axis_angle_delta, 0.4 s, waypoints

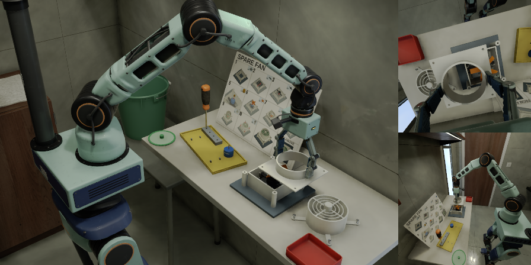R 514 -291 142, 0 1 -100, -3 100 1, 107. Base. Camera -381 -992 955, 51 67 -54, 80 -61 0

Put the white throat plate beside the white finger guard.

position: 1.2 -11.2 -2.0; rotation: -0.42 -0.55 -0.72 0.7; gripper: 9.8
base: 0.0 0.0 0.0
